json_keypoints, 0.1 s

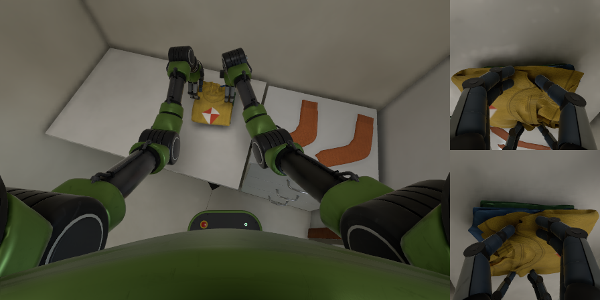R 691 -18 847, -14 7 -99, -99 0 14, 33, tips 0 -25 145, 12 25 147, -12 25 147. L 711 125 846, -14 -2 -99, 94 -32 -12, 33, tips 0 25 146, 12 -25 147, -12 -25 146. Base. Camera 95 0 1572, 40 0 -92, 0 -100 0
{"right": {"points": [708.4, -26.0, 965.9, 717.4, -17.5, 843.6, 664.9, -17.7, 851.2], "thumb": [0.0, -25.2, 145.3], "index": [11.5, 25.0, 146.8], "middle": [-11.5, 25.0, 146.7]}, "left": {"points": [727.8, 128.4, 964.6, 736.5, 117.0, 842.6, 686.5, 133.9, 849.0], "thumb": [0.0, 25.3, 145.5], "index": [11.5, -24.8, 146.6], "middle": [-11.5, -25.1, 146.5]}, "base": [0.0, 0.0, 0.000]}

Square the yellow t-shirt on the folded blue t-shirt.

{"right": {"points": [709.4, -25.6, 963.7, 702.9, -17.2, 843.5, 677.2, -17.3, 847.7], "thumb": [0.0, -8.2, 139.3], "index": [11.5, 11.0, 142.7], "middle": [-11.5, 12.0, 142.7]}, "left": {"points": [728.8, 127.7, 962.5, 723.2, 121.5, 842.0, 697.5, 130.1, 845.8], "thumb": [0.0, 8.3, 139.5], "index": [11.5, -11.8, 142.6], "middle": [-11.5, -12.1, 142.5]}, "base": [0.0, 0.1, 0.000]}
